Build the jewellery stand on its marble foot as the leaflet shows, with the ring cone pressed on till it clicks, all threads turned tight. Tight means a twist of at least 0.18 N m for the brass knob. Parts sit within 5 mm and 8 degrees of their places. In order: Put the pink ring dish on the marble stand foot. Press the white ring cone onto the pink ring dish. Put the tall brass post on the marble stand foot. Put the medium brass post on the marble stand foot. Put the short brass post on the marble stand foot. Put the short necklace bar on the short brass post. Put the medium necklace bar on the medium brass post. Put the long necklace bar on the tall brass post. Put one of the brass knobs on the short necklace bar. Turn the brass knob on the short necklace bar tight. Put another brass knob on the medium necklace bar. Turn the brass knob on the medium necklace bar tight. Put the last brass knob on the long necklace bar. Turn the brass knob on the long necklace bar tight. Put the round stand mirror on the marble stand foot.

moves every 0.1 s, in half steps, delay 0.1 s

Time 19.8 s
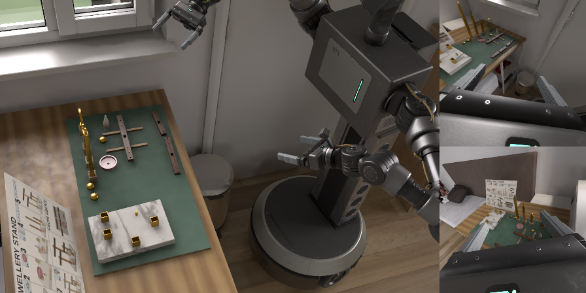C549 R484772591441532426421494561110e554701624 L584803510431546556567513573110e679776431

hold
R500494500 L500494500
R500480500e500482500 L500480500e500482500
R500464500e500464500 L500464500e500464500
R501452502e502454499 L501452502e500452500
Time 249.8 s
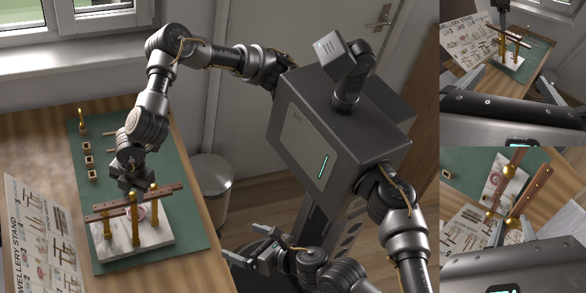C549 R470803456500600500595500467032e490717514 L540788419431546556567513573110e635761339

R500500500500390500500
R500500500500390500500e506492499
R500498500500390500500e496504502
R500500500500390500500e495506503
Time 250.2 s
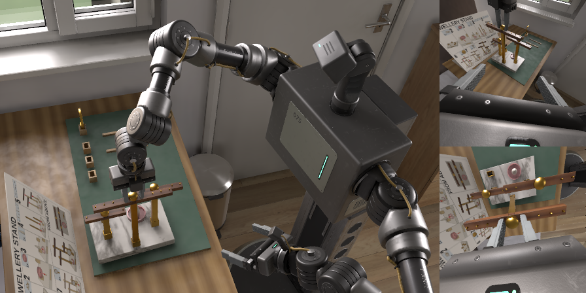C549 R470802456500600500589500546032e492713513 L540788419431546556567513573110e635761339

R500500500500388500500
R501500502500388500500e500500500
R501498502500390500500
R500500500500390500500e498502501
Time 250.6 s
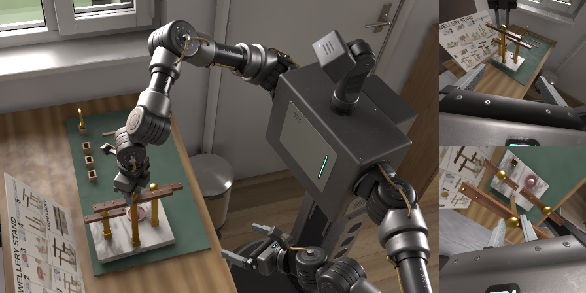C549 R470803456500600500528500596032e492713513 L540788419431546556567513573110e635761339

R500500500501388502500e497504499
R500500500500390500500
R500500500500388500500e500500500
R500498500500388500500
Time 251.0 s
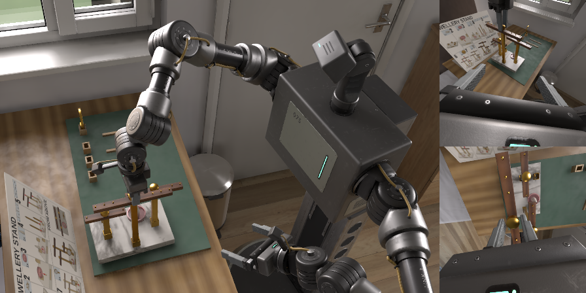C549 R470802456500600500450500586032e492713513 L540788419431546556567513573110e635761339

R501500502500390500500e498502501
R500500500500390500500e498502501
R500500500500388500500e498502501
R498500501500388500500e500500500
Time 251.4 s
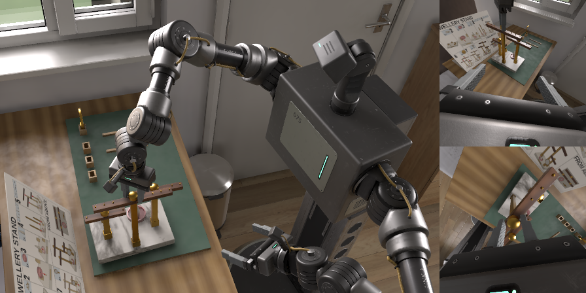C549 R470803456500600500403500523032e492713513 L540788419431546556567513573110e635761339

R501500502500390500500e501498502
R500500500500390500500e500500500
R500500500500388500500e500500500
R500500500500390500500e502498499
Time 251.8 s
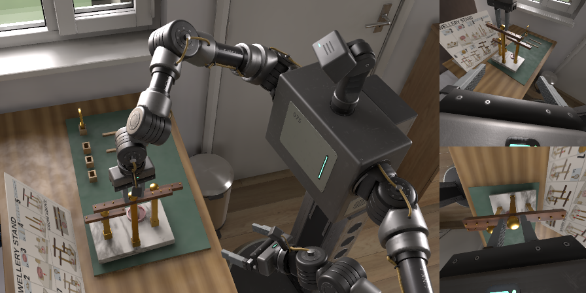C549 R470803456500600500416500446032e492713513 L540788419431546556567513573110e635761339

R501500502500388500500
R500498500500392500500
R500498500500430500500
R500498500500472500500
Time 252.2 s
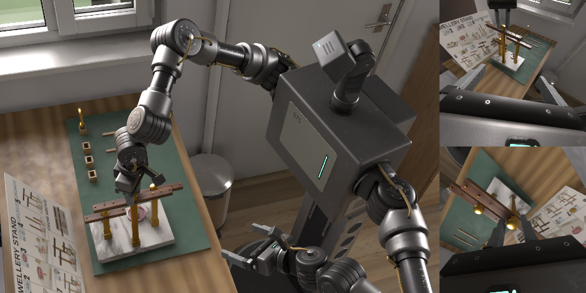C549 R470802456500600500478500403032e494711513 L540788419431546556567513573110e635761339

hold
R500500500500500500482
hold
R501500502
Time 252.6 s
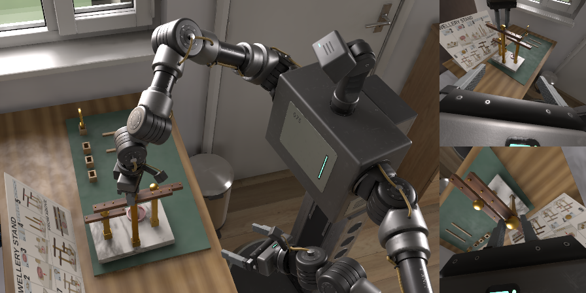C549 R470802456500600500483500401028e495710512 L540788419431546556567513573110e635761339

hold
R501500502500506500500
R500500500500542500500
R500500500500584500500
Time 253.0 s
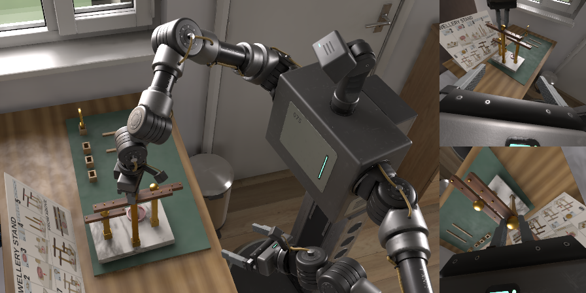C549 R470802456500600500479499402024e494711513 L540788419431546556567513573110e635761339

R500500500500606500500
R500500500500612500500
R500500500500614500500
R501500502500612500500
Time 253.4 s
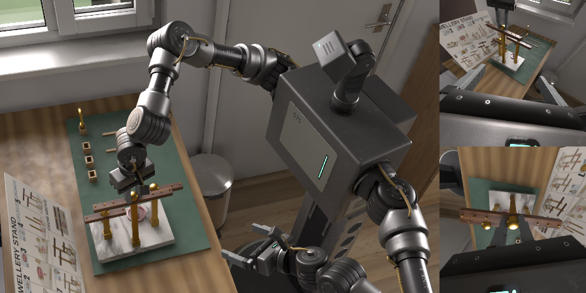C549 R470803456499600500417499444024e491715514 L540788419431546556567513573110e635761339

R501500502499610498500
R500500500499610498500e494510501
R500500500499612498500
R503500501500612500500e500500500
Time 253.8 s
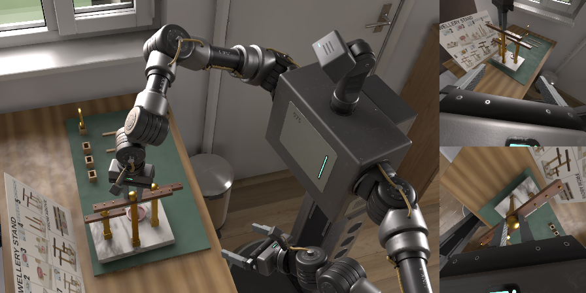C549 R470803456500600500402500522024e489719514 L540788419431546556567513573110e635761339

R502500499500612500500e500500500
R502500499500612500500e502498499
R500500500500612500500e501498502
R500500500499614498500e501498502
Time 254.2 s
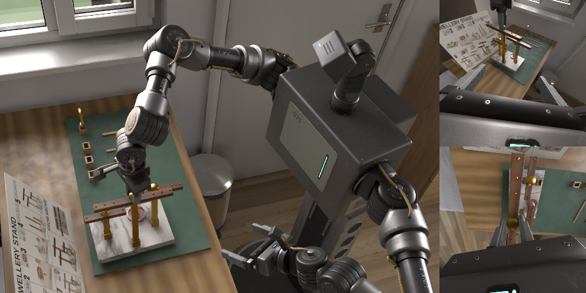C549 R470803456499600500449499586024e489719514 L540788419431546556567513573110e635761339

R500500500498614501500e499502503
R500500500498612501500e497504504
R500500500500612500500e501498502
R500500500500614500500e500498500
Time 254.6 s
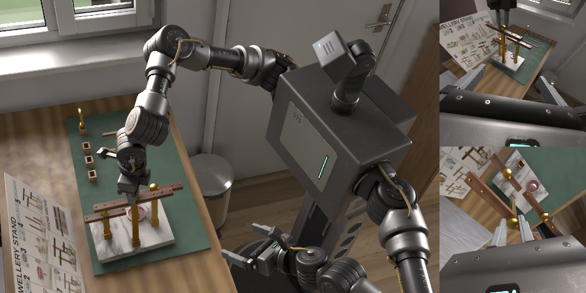C549 R470803456500600500528500596024e489719514 L540788419431546556567513573110e635761339

R500498500500614500500e501498502
R500498500498612501500e497504504
R500498500498612501500e499500503
R500498500500612500500e501498502
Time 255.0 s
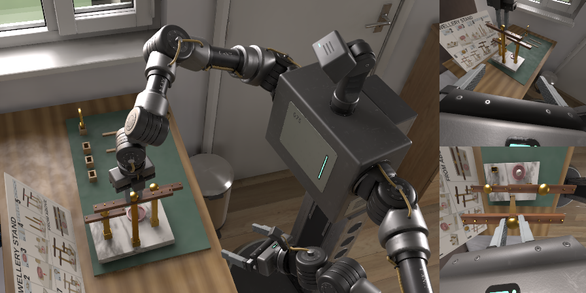C549 R470803456500600500590500545024e489719514 L540788419431546556567513573110e635761339

R500498500500612500500e501498502
R500498500500612500500e503496501
R500498500500612500500
R500498500500612500500e500500500
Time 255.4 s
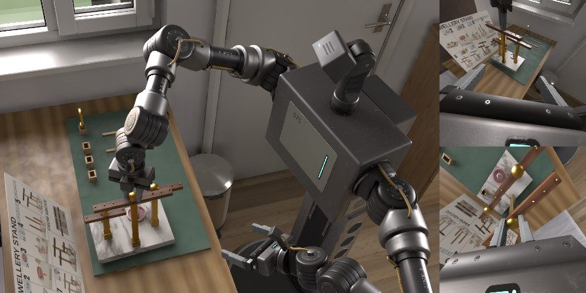C549 R470803456500600500594500466024e489719514 L540788419431546556567513573110e635761339

R501498502498614501500e498500501
R501498502498608501500
R501498502500572500500
R500500500500530500500
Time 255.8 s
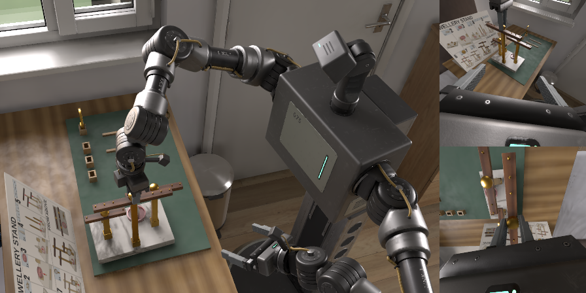C549 R470803456500600500543500410024e488720515 L540788419431546556567513573110e635761339

hold
hold
R500498500500498500510
R500498500500498500508
R500498500500500500500
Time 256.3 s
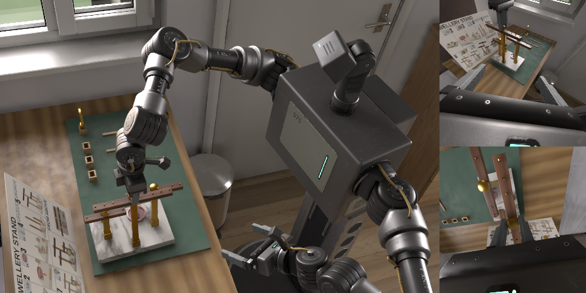C549 R470803456500600500538500407024e487721515 L540788419431546556567513573110e635761339

hold
hold
R501500502500494500500
R501500502500484500500
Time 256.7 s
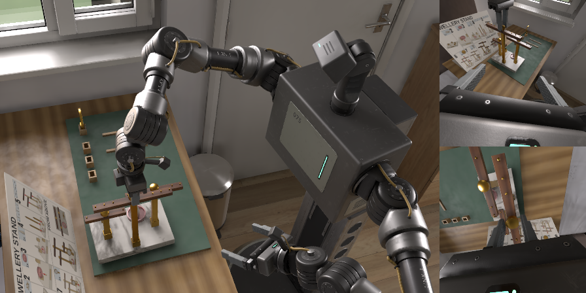C549 R470802456500600500538500407032e487721514 L540788419431546556567513573110e635761339

R500500500500452500500e508486498
R500500500500414500500
R500500500500394500500
R500500500500388500500
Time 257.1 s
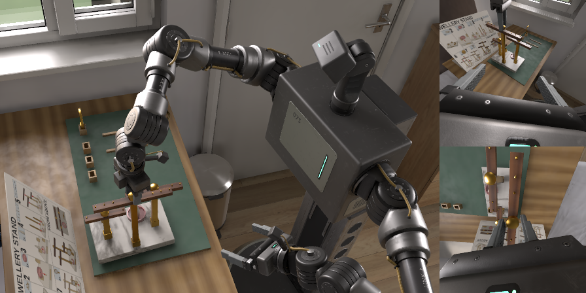C549 R470803456500600500567500426032e489719514 L540788419431546556567513573110e635761339

R500500500500388500500e517474493
R500500500500388500500
R501498502500390500500e510484497
R503498501500390500500e500498500
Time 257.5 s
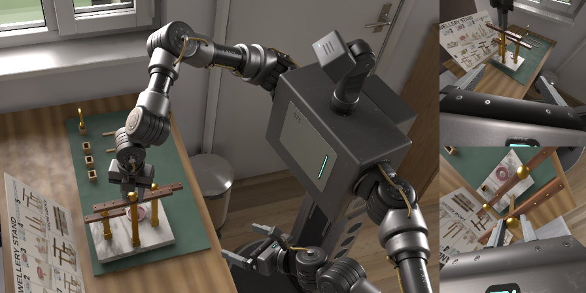C549 R470803456500600500600500498032e492714513 L540788419431546556567513573110e635761339

R500500500500388500500
R498502501500388500500e500502500
R500500500500390500500
R500500500500390500500e498502501
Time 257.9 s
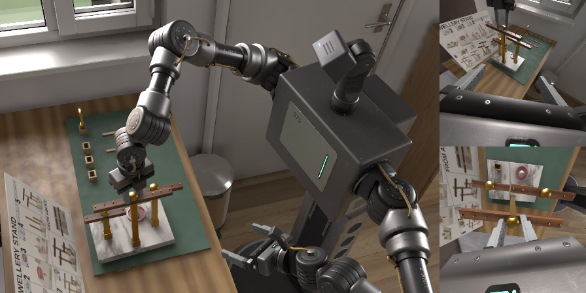C549 R470803456500600500571500571032e492714513 L540788419431546556567513573110e635761339

R500498500501388502500e498502501
R501500502500388500500
R501500502500390500500e499500503
R500498500500388500500
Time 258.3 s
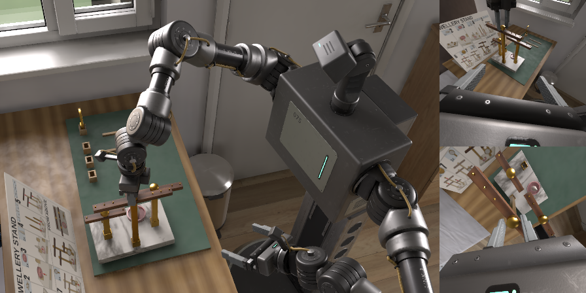C549 R470803456500600500498500600032e492713513 L540788419431546556567513573110e635761339

R500500500500388500500e498502501
R500500500500388500500e498504501
R500500500500390500500e498502501
R500500500500388500500e500500500
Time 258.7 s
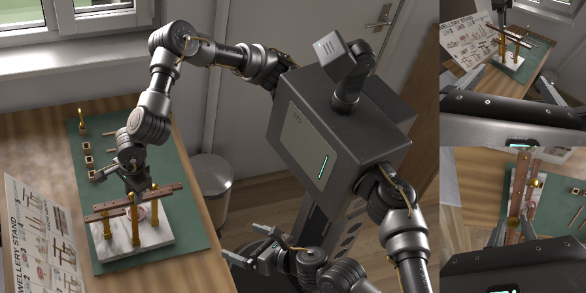C549 R470803456500600500426500567032e492714513 L540788419431546556567513573110e635761339

R500500500500388500500
R501500502500388500500e500500500
R500498500500390500500e495506503
R500500500500388500500e496504502
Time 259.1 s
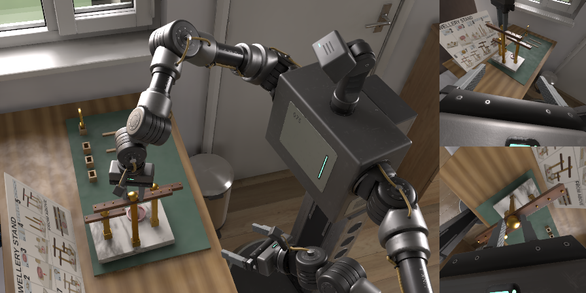C549 R470803456500600500400500492032e493713513 L540788419431546556567513573110e635761339

R498500501500388500500e500500500
R500500500500388500500
R500500500500390500500
R503500501500394500500
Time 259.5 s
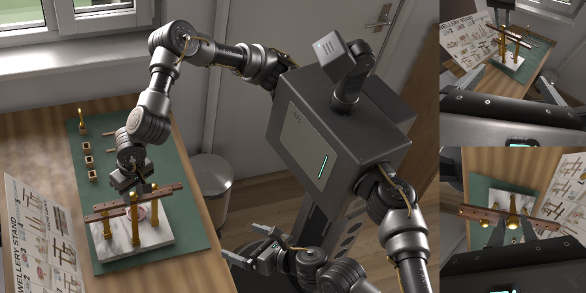C549 R470803456500600500437500422032e493713513 L540788419431546556567513573110e635761339

R500498500500430500500
R500498500500470500500
hold
R501500502500500500482
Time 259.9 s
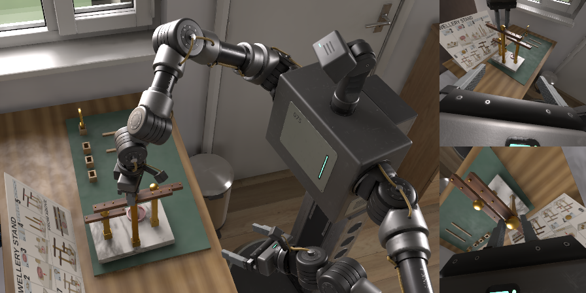C549 R470802456500600500484500401032e495710512 L540788419431546556567513573110e635761339

R501500502
hold
hold
R500500500500506500500
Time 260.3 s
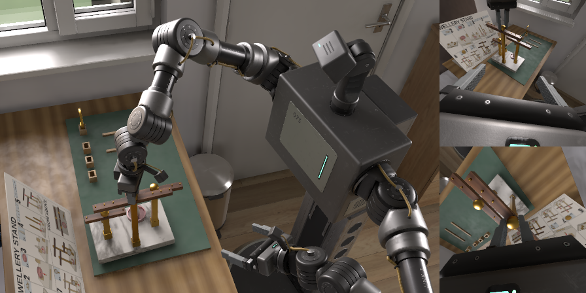C549 R470803456500600500484500401025e495710512 L540788419431546556567513573110e635761339

R500500500500540500500
R500500500500578500500
R500500500500602500500
R500500500500606500500
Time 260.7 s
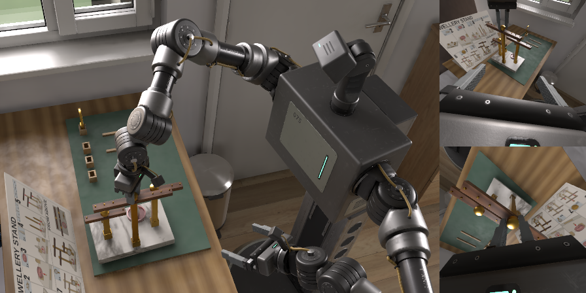C549 R470803456500600500458500409025e494712513 L540788419431546556567513573110e635761339

R500500500500606500500
R501500502500606500500
R501498502500606500500
R500498500500606500500
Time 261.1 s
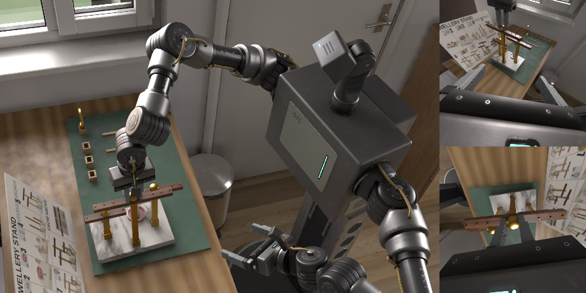C549 R470803456499600500406500465024e490716514 L540788419431546556567513573110e635761339

R500500500500606500500e495508503
R501500502498606501500e497502504
R501500502498606501500e501496502
R500500500500608500500
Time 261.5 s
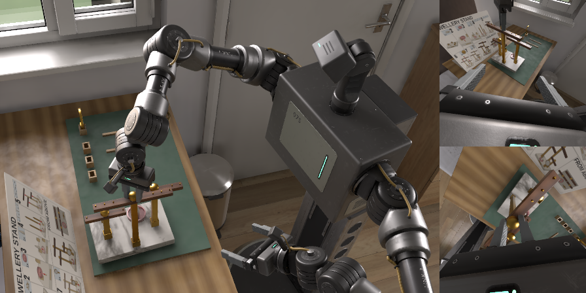C549 R470803456500600500408500540024e489719514 L540788419431546556567513573110e635761339

R500500500500608500500e500500500
R500500500500606500500
R500500500500570500500
R500500500500530500500
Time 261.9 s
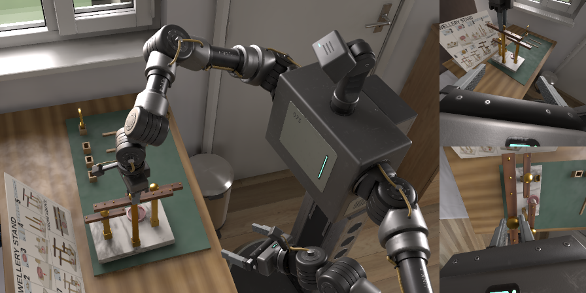C549 R470803456500600500461500592025e489719514 L540788419431546556567513573110e635761339

hold
hold
R500500500500546500500e505490502
R500500500500584500500e506490499
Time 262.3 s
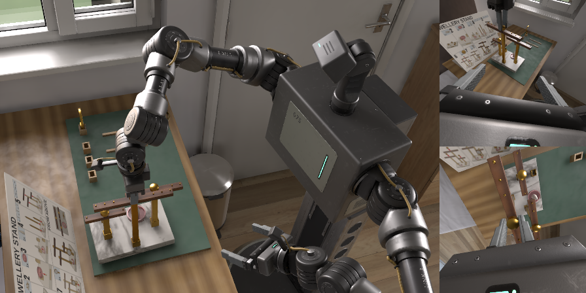C549 R470803456500600500472500596025e488720514 L540788419431546556567513573110e635761339

R502498499500566500500
hold
R500498500
hold
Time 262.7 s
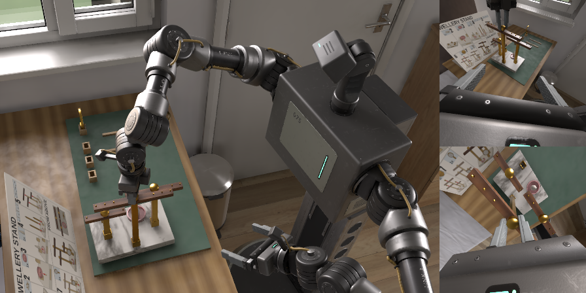C549 R470803456500600500511500599025e489719514 L540788419431546556567513573110e635761339

R500498500498508501500
R500498500500534500500
R500498500500556500500e502496499
R502500499500536500500
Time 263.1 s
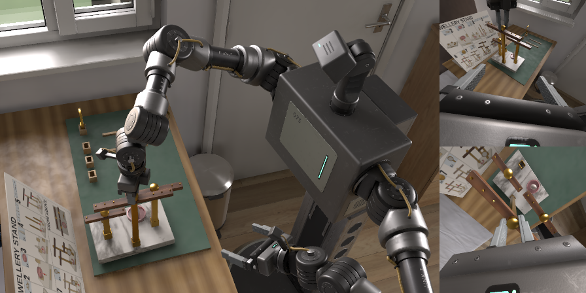C549 R470803456500600500520500598025e488720514 L540788419431546556567513573110e635761339

R502500499500504500512
hold
R500500500500496500500
hold
